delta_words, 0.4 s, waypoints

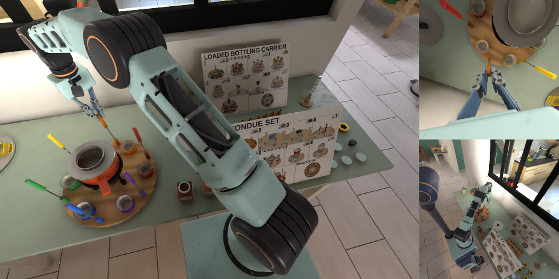R -406 530 472, 0 100 0, -62 0 -78, 11. Base. Camera 750, 0 83 56, 100 0 0

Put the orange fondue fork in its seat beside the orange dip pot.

R down 4 away 1 tipaway 0 open 17 B500500500
